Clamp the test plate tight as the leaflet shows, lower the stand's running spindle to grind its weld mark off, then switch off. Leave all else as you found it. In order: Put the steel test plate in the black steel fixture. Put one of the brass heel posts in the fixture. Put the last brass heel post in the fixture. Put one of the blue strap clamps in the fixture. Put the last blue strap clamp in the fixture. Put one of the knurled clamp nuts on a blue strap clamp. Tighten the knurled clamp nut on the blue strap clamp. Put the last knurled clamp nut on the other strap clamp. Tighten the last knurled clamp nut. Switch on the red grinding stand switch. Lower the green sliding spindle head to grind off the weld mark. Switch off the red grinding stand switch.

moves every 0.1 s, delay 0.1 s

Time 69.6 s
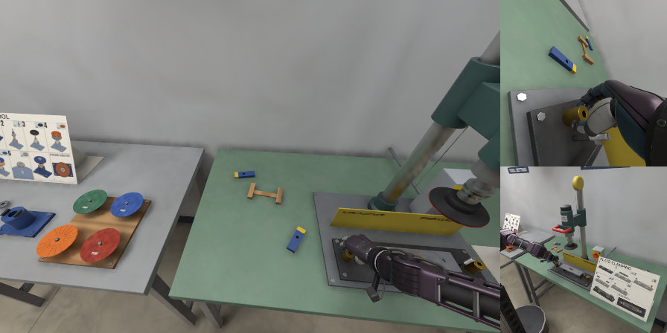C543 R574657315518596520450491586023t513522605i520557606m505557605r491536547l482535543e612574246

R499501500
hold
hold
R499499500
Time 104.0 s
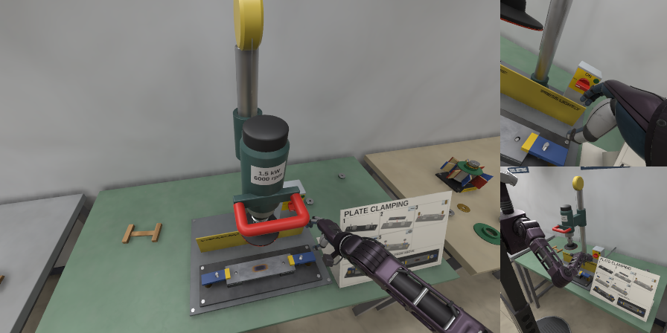C543 R548649329473594521492476597055t513505605i520573605m506573605r491533555l482533549e597605241

R514446521504508493500
R512452519501506495500
R510462515500503497500l500499501
R506476509
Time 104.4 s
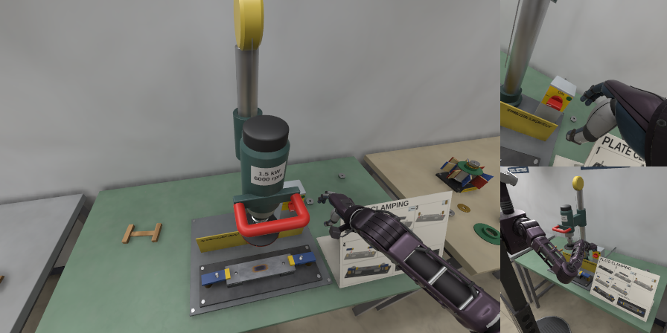C543 R554628336483595528499472596056t513505605i520573605m506573605r491533555l482533549e600600246

R502490504
hold
hold
hold
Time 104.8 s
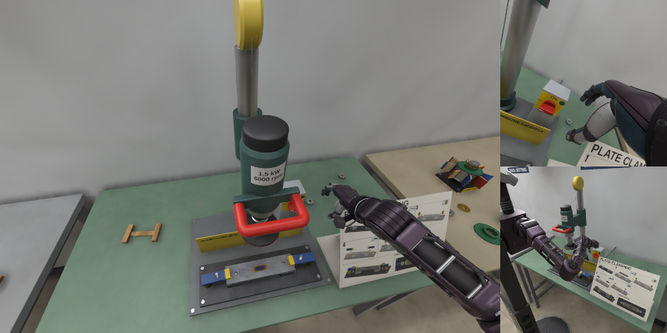C543 R556624338484595528499472596056t513505605i520573605m506573605r491533555l482532550e602596249

hold
hold
R498501500
hold
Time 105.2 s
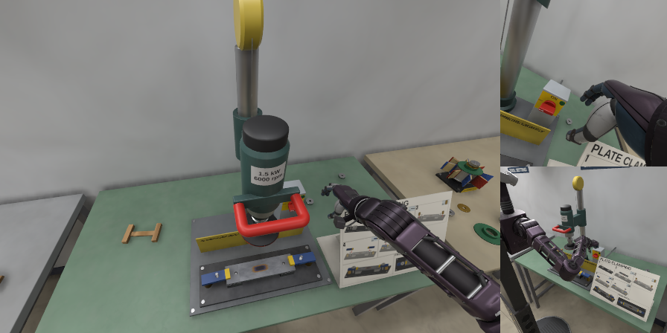C543 R556624338484595528499472596056t513505605i520573605m506573605r491533555l482532550e602596249

hold
R499499500
hold
B500499502
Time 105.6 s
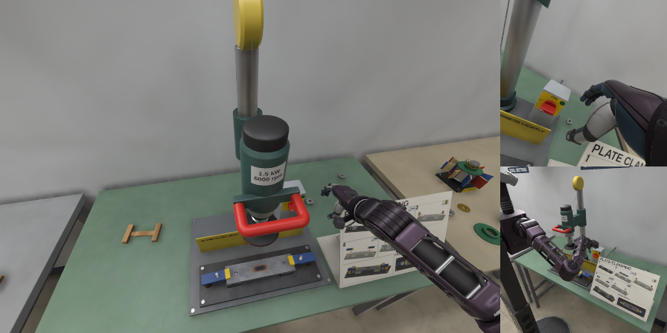C543 R556624338484595528499472596056t513505605i520573605m506573605r491533555l482532550e602596249

B499494506
B499487513
B498481521
B498474529
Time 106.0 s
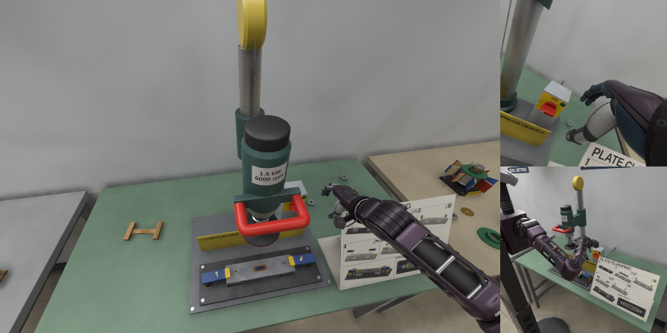C543 R556624338484595528499472596056t513505605i520573605m506573605r491533555l482532550e602596248

B498468535
B498463541
B497458547
B497453552
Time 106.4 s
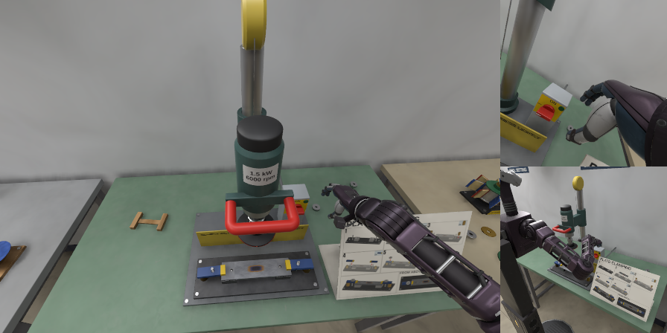C543 R556624338484595528499472596056t513505605i520573605m506573605r491533555l482532550e601596247

B497449556
B497446559
B497443562
B497441565
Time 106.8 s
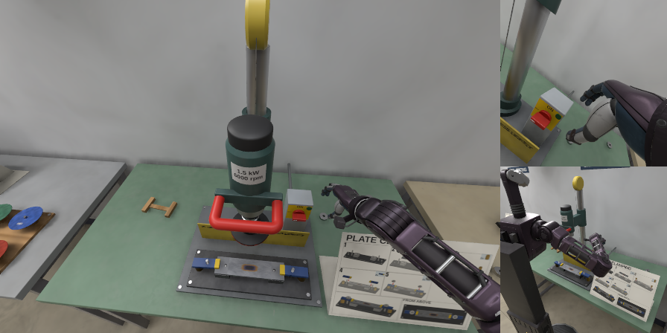C543 R556624338484595528499472596056t513505605i520573605m506573605r491533555l482532550e600596247

B497441566
B497439568
B497439567
B498441564
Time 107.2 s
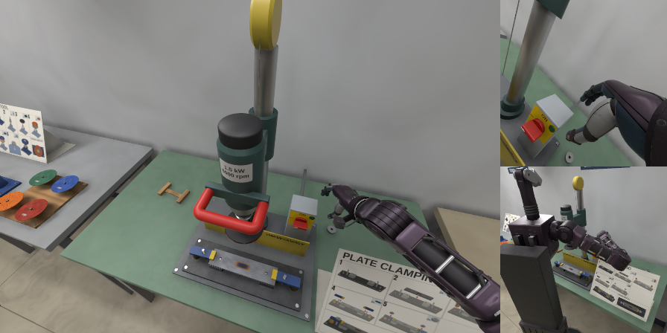C543 R556624338484595528499472596056t513505605i520573605m506573605r491533555l482532550e599596247

B498443563
B497445561
B497449556
B497453551
